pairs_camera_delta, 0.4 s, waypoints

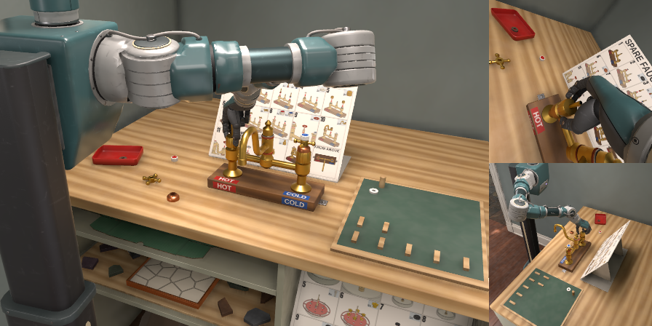R -33 -70 1276, -2 90 43, -30 -41 86, 42, tips 15 18 124, 24 75 126, 6 75 125, -10 40 66, -22 39 60. Base. Camera 1512, 2 -89 -45

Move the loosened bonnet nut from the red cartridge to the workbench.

position x=+0 y=-2 z=+1 rotation rx=-0.2 ry=+35.5 rz=+16.8 grip=+1 thumb thumb_x=+0 thumb_y=+0 thumb_z=+0 index index_x=+0 index_y=+0 index_z=+0 ring ring_x=+0 ring_y=+0 ring_z=+0 little little_x=+0 little_y=+0 little_z=+0 | base forward=+0 left=+0 turn_left=+0.0
